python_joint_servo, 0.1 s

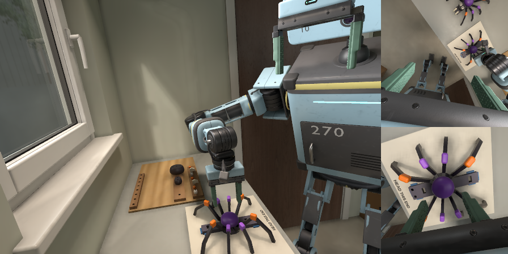R joints 85 55 -66 120 75 -97 13, 428 -258 877, 0 1 -100, 74 -68 0, 66. L joints 148 0 -75 65 -64 115 -104, 431 -33 1272, 0 0 -100, 0 -100 0, 110. Torso joints 418. Base. Camera 888 70 1290, -69 -68 -27, -67 73 -12
right.servo_j([1.488, 0.966, -1.150, 2.090, 1.309, -1.687, 0.220])
right.gripper.move(0.066)
left.servo_j([2.581, 0.001, -1.301, 1.138, -1.121, 2.015, -1.820])
left.gripper.move(0.110)
torso.move(0.418)
base.move(0.000, 0.000, 0.000)

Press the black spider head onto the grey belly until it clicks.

right.servo_j([1.446, 1.086, -1.105, 2.129, 1.329, -1.639, 0.309])
left.servo_j([2.581, 0.000, -1.301, 1.138, -1.121, 2.015, -1.819])
